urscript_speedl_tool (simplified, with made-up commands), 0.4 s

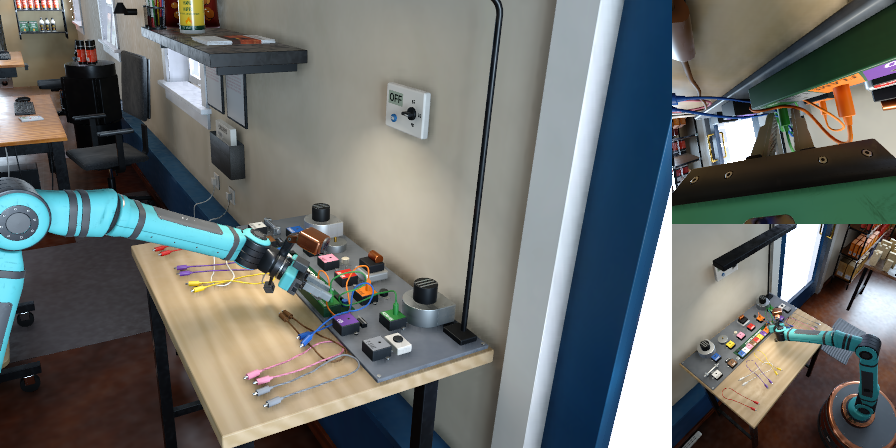R -9 741 1347, 87 48 -12, 13 0 99, 20. Camera 802, 1 38 93, 100 -2 0

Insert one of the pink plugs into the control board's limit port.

speedl(in_tool([-0.028, -0.074, -0.089, -0.07, 0.23, -0.05]), a=5)
rq_move(208)
